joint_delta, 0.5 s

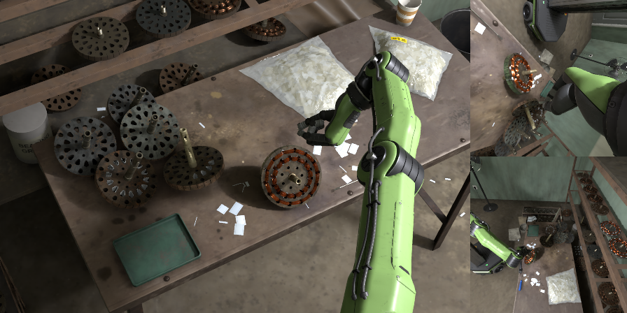R joints -50 90 19 98 -35, 270 -720 213, 86 -8 -50, -20 86 -48, 0, tips 15 41 124, 16 55 125, 6 44 71, -10 40 63. Torso joints 582. Camera 177 244 1447, 14 -56 -82, -96 -28 3

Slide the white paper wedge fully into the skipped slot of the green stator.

R503501494506503500t500502499i500498499m500500500r500500500 T484
